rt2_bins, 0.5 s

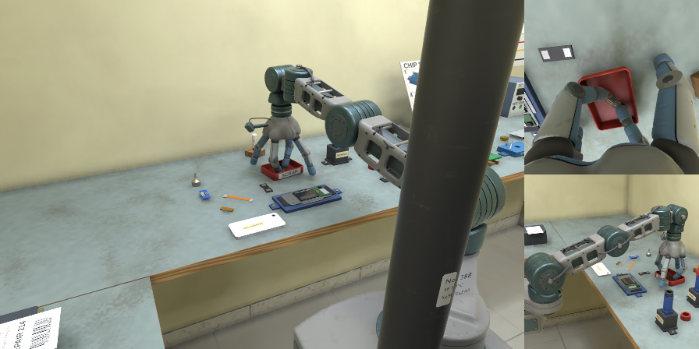R 698 4 24, 0 0 -100, 71 -71 0, 28, tips 0 -23 157, 97 0 156, 0 24 157, -97 0 156. Base. Camera -247 356 465, 87 -26 -42, -30 -95 -3

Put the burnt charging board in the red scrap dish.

0 128 128 126 128 128 128 234 128 127 128 130 128 127 128 129 129 126 128 127 128 128 128
